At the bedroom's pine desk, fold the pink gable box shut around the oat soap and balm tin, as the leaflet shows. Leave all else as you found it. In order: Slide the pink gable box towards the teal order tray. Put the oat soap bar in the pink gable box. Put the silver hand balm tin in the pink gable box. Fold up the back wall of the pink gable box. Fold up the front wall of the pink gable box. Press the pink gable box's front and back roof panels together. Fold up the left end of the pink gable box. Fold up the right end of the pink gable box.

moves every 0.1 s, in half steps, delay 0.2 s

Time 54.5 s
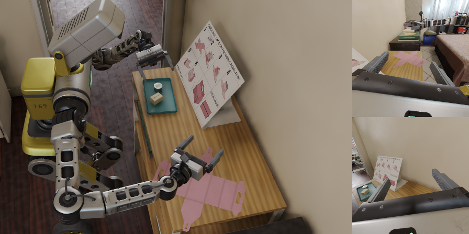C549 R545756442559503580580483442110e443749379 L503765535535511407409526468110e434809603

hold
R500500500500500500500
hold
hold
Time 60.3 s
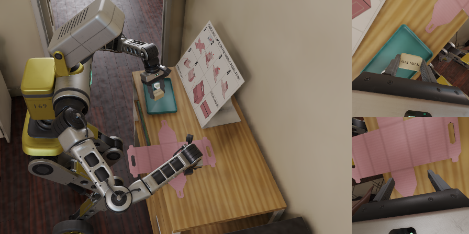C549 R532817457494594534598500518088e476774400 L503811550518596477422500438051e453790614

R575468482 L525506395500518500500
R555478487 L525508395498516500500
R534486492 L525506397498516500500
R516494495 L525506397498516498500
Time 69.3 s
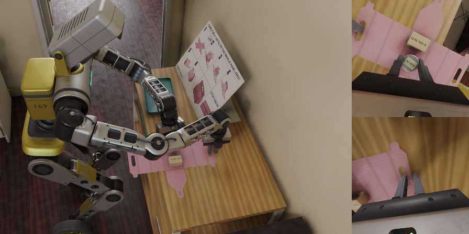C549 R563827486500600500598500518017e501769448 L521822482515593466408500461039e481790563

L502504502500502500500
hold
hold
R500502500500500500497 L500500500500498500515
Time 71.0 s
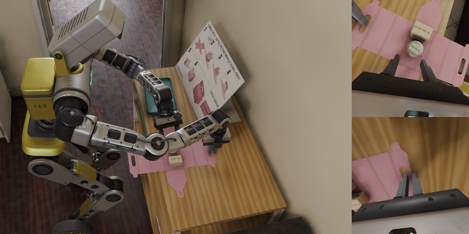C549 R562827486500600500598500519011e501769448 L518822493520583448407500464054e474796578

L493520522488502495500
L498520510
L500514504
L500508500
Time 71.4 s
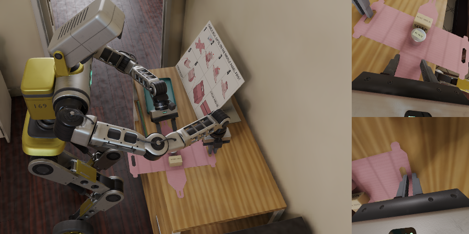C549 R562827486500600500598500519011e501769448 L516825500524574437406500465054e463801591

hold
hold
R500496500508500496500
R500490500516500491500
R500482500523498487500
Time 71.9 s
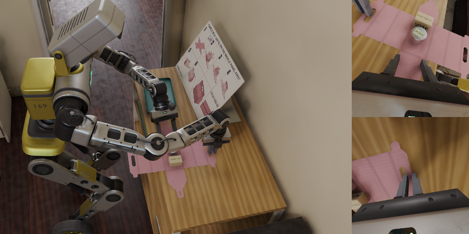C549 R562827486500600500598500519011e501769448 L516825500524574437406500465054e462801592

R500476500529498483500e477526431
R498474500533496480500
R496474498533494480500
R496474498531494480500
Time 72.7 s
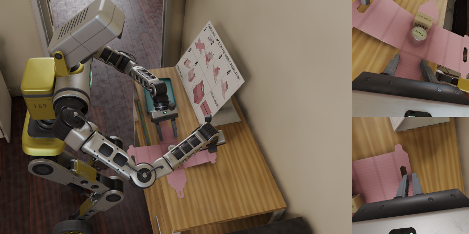C549 R561818486523589540593467518011e491778421 L516825500524574437406500465054e462801592

R490476498531486480500
R490476496529486479500
R488476497527484479500
R486476495527484481500
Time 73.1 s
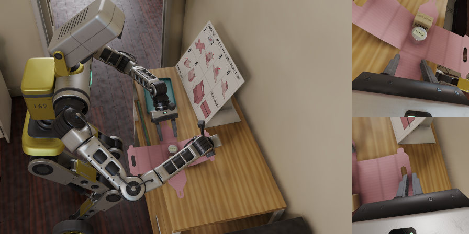C549 R559812485531570564584448516011e480784411 L516825500524574437406500465054e462801592

R484474495527482481500
R482474495527480479500
R480476497525480479500
R478476495521480477500
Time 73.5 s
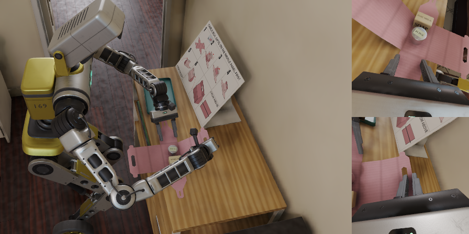C549 R556807484532553579574434514011e475787408 L516825500524574437406500465054e462801592

R476476495519482473500
R470474493515490469500
R462472494510496465500
R454472492508498464500
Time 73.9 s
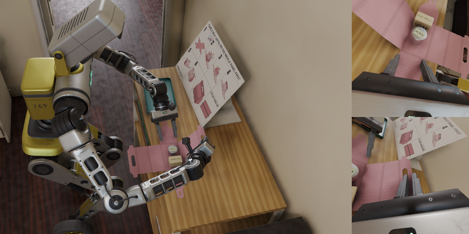C549 R550801483528531591556418511011e467793406 L516825500524574437406500465054e462801592

R447474491506500464500
R443478489506500464500
R441484489506498464500
R441492489506498464500
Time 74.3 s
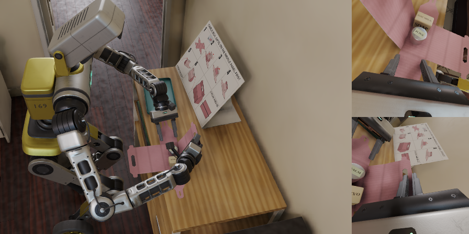C549 R541795481534518592534406506011e457796402 L516825500524574437406500465054e462801592

R443496491506498466500
R456500492505498474500
R470502495503498482500
R486502499
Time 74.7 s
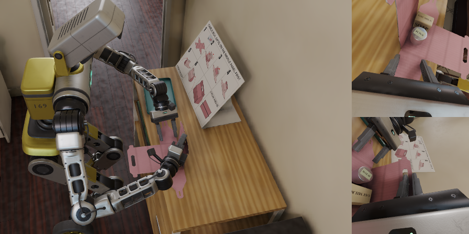C549 R527793479537502593504400501011e439803403 L516825500524574437406500465054e462801592

hold
hold
R500500500500500500508
hold
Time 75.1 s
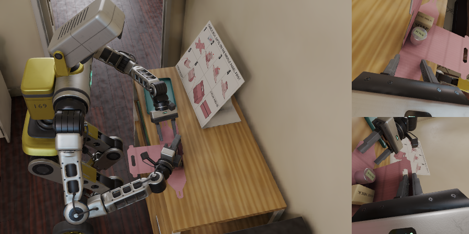C549 R524793478536499593498400500011e437804404 L516825500524574437406500465054e462801592

hold
hold
hold
hold
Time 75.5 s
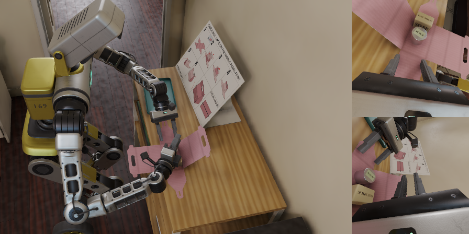C549 R524793478536499593498400500019e437804404 L516825500524574437406500465054e462801592

R484504495500498508540
R463510488499496516540
R441514481499494524540
R425518474497494530540
R419520472498492534539
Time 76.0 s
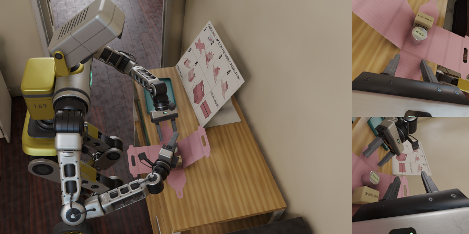C549 R520794477535502594504400500059e434802401 L516825500524574437406500465054e462802592

R419520474498492536500
R419520474498492534500
R421522474498492534500
R427528475498490536500
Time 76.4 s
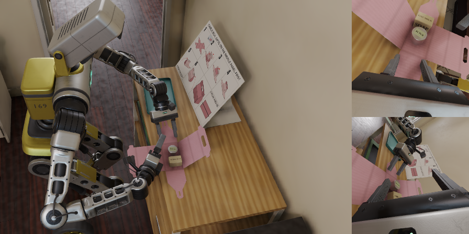C549 R503798471529512595529404503110e420792394 L516825500524574437406500465054e462802592

R435534477498490536500
R447546483498492534500
R459558488498492534500e501478488
R478568493498492534500e527488485
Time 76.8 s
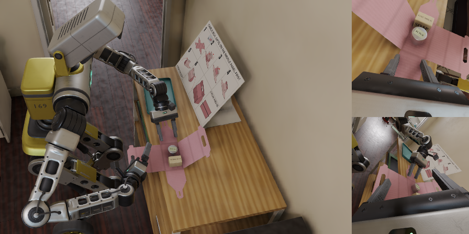C549 R485805465517521596556417508110e408782390 L516825500524574437406500465054e462802592

R498572498497492530500
R516556501497494520500
R526532505497496512500
R520514503
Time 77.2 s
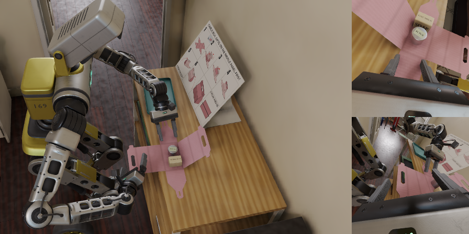C549 R482818464507525597572431512110e413782388 L516825500524574437406500465054e462802592

hold
R502500500
hold
hold
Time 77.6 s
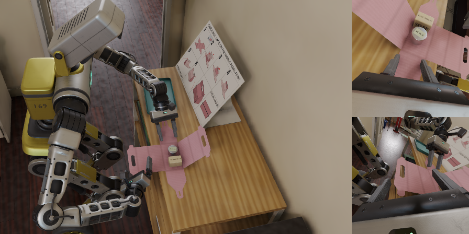C549 R485823464504526596575436515110e419784388 L516825500524574437406500465054e462802592

hold
R522496505500502500500 L498508502502500502490
R543486510500502502500
R547458510496504508500 L500508502
R542430508493504512500
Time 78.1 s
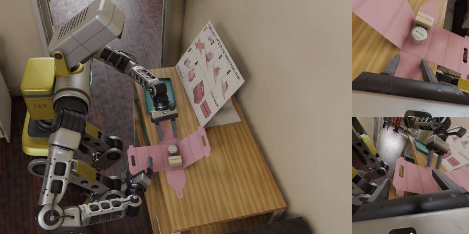C549 R487822465504526596575436514110e421785389 L516825500524574437406500465049e462802592

R540420508493504516500
R546422508493504518500
R557430509491504520500
R565440511491504524500e569512513
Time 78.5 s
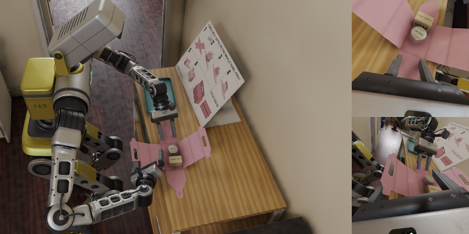C549 R497809467504531595581443515110e430779385 L516825500524574437406500465045e462801592

R573456511491504526500e574550537
R577472512493502526500e586546546
R583486514493502528500e596528549
R587496516493502530500
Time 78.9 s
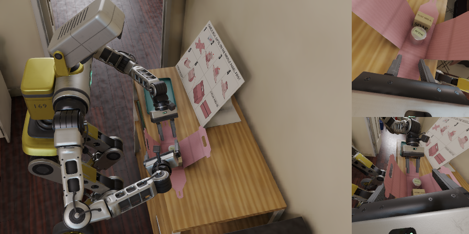C549 R511796469500538592590460516110e446781388 L516825500524574437406500465045e462802592

R585506516496500532500
R581512514496500534500
R573518513495502522500
R563520511
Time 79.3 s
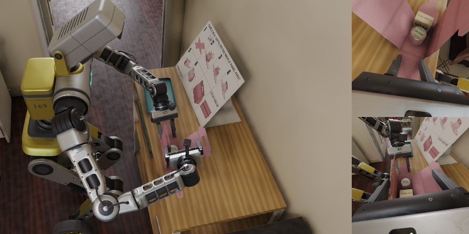C549 R529795472490541591597483518110e467786400 L516825500524574437406500465045e462802592

R548524508498500506500
R532526506497500514500
R506520502495502518500
R478510495495502520500
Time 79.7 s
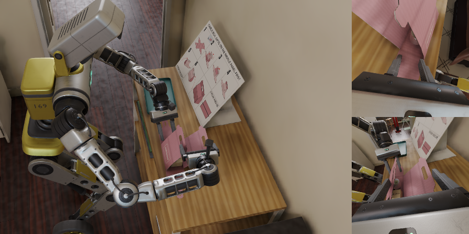C549 R543800475485542590598496518110e481784412 L516825500524574437406500465044e462802592

R447498490
R424490492500500498500
R416488498502500490500
R424488506504500490500 L500506500
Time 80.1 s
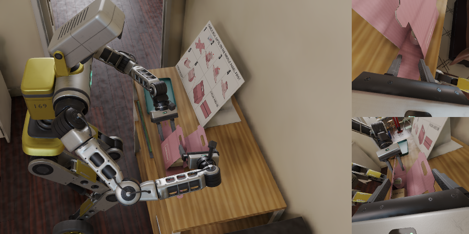C549 R539801474481542589598508517110e479785410 L516825500524574437406500465044e462802592

R442490509504498492500 L500500496498504500500
R462494508 L502492490494512498500
R480496505 L505492470490518496500
R492498502 L508496448486522495500
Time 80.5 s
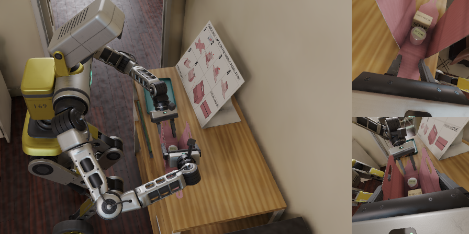C549 R523799475484542589598501517110e465786399 L516825500523573436406500466044e462802592

R498500500500500498500 L509502443486518497500
L508504454490512498500
R500500500500500500500 L505502474494506498500
L502500492
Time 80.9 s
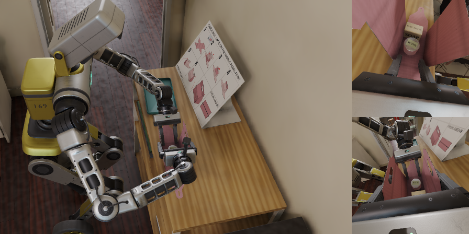C549 R520799475484542589598500518110e463786398 L517824490515566427402500480044e465802586

hold
hold
R500502500500500500490 L500502500
R500504500500500500490
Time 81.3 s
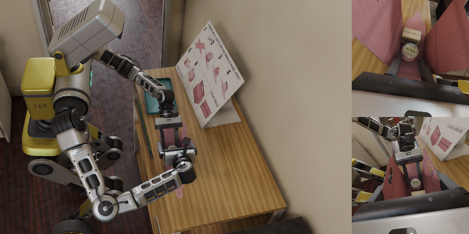C549 R520799475484542589598500518110e463786398 L518824487513564424402500483044e466802584

R500506500500500500490
R500506500500500500460
R500506500500500500490
R500504500500500500490
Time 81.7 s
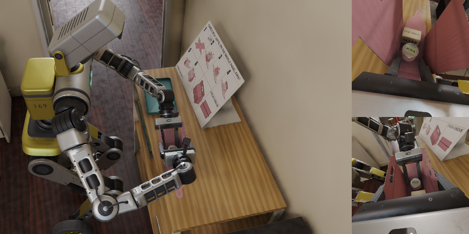C549 R520799475484542589598500518100e463786398 L518825487513564424402500483044e466802584

R500504500500500500490
R500504500500500500490
R500506500500500500490
R500506500500500500490
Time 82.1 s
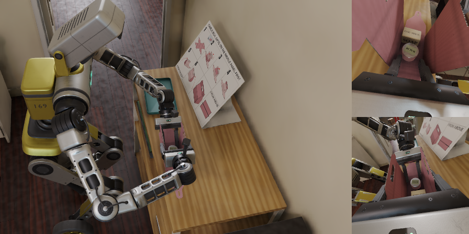C549 R520800475484542589598500518087e463786398 L518825487513564424402500483044e466802584

R500506500500500500490
R500504500500500500490
R500504500500500500490
R500506500500500500490
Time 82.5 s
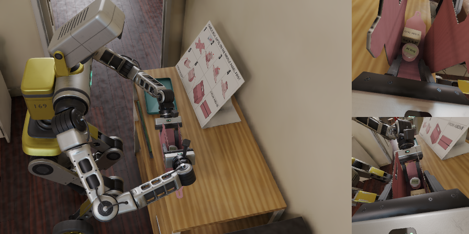C549 R520801475484542589598500518068e463787398 L518825487513564424402500483044e466802584

R500506500500500500490
R500506500500500500490
R500504500500500500490
R500502500498500500490
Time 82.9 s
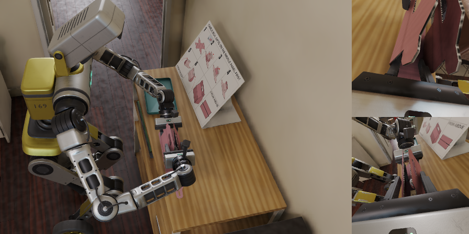C549 R520802475484542589598500518049e463787398 L518825487513564424402500483043e466802584

R500502500498500500490
R500500500500500500490
R500500500500500500490
R500500500500500500490
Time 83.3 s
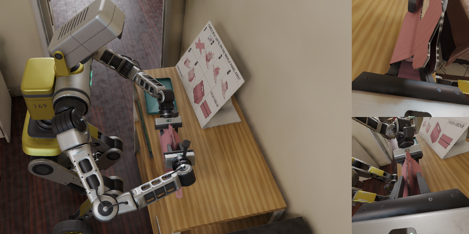C549 R520803475484542589598500518031e463787398 L518825487513564424402500482043e466802584

R500502500500500500490
R500502500500500500490
R500502500500500500493
R500502500500500500493
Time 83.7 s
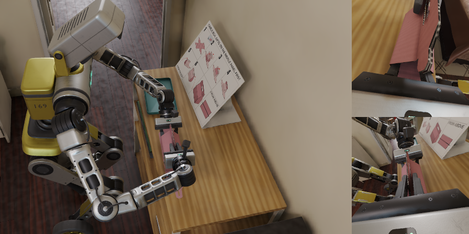C549 R520802475484542589598500518013e463787398 L518825487513564424402500482043e466802584

hold
hold
hold
L495496524506500502496
L492494548512500501500
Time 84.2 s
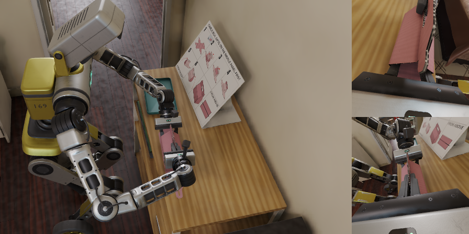C549 R520802475484542590598499517004e463787398 L518825487513564424402500483044e466802584

L489494567522500503500
L487496571532500506500
L489498565536500508500
L491500555538500508500
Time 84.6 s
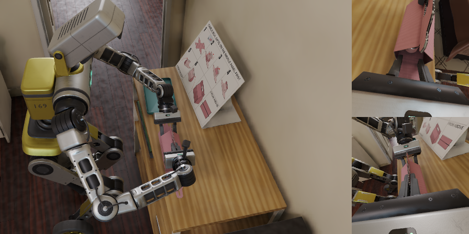C549 R520802475484541590598499517004e463787398 L516823498512573433402500482040e467797592

L492500546538500506500
L492498540538500506500
L494498538538500508500
L494498540538500508500
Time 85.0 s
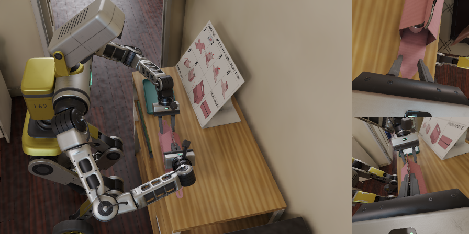C549 R520802475484541590598499517004e463787398 L514823509509588454402500482040e471792593

L492498538538502506500
L494500538538500506500
L496506532532500506500
L495512524524500505500
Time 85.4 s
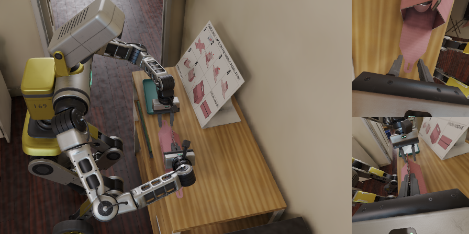C549 R520802475484541590598499517004e463787398 L512823518504598481402500482040e477785590

L497518514514500503500e508490496
L500522504e504492502
L502516502e500496504
L500506500
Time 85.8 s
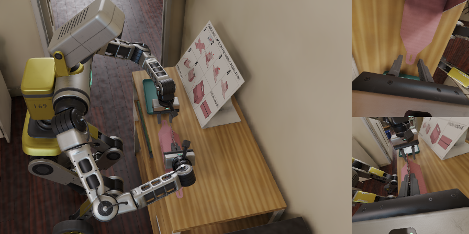C549 R520802475484541590598499517004e463787398 L511825523500600500402500482040e481782587

hold
hold
L500502500500500500497
hold
L500502500500500500497
